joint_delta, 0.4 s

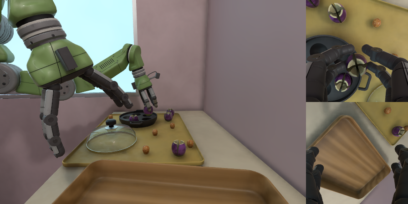R joints -9 -45 90 93 118 156 95, 425 -123 177, 35 13 -93, 80 47 37, 126, tips 18 -74 147, 18 74 147, -18 74 147, -18 -74 147. L joints 11 7 58 56 138 127 -144, 624 288 105, 33 0 -94, 2 -100 1, 11, tips 18 15 144, 18 -12 143, -18 -26 146, -18 26 147. Torso joints 636. Base. Camera 476 -438 272, 21 96 -20, 98 -21 -2

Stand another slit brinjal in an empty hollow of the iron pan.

R500500500500500500500500 L544508474496525465496499t500500500i500500500m500514496r500486496 B500500500
